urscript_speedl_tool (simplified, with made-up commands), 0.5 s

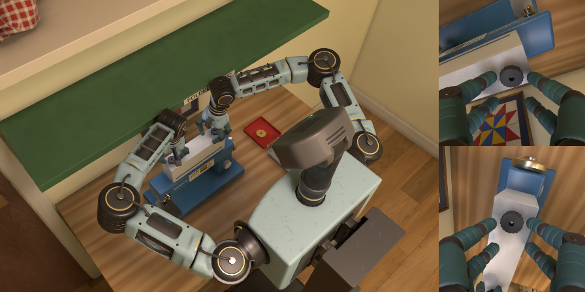R -24 1073 822, -15 99 5, 80 15 -58, 35, tips 18 -26 131, 19 26 131, -19 25 131, -19 -25 131. L -160 1073 735, -13 97 19, -95 -6 -32, 35, tips 19 26 131, 19 -26 131, -19 -25 131, -19 25 131. Base. Camera 1349, 0 81 58, 100 0 0

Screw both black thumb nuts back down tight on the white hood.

right: speedl(in_tool([0.003, 0.013, 0.004, -0.06, 0.00, -0.65]), a=5)
right: rq_move(175)
right: set_thumb([0.000, 0.000, 0.000])
right: set_index([0.000, 0.000, 0.000])
right: set_middle([0.000, 0.000, 0.000])
right: set_ring([0.000, 0.000, 0.000])
left: speedl(in_tool([0.002, 0.012, 0.001, -0.06, -0.01, -0.66]), a=5)
left: rq_move(173)
left: set_thumb([0.000, 0.000, 0.000])
left: set_index([0.000, 0.000, 0.000])
left: set_middle([0.000, 0.000, 0.000])
left: set_ring([0.000, 0.000, 0.000])
set_base([0.000, 0.000, 0.000])
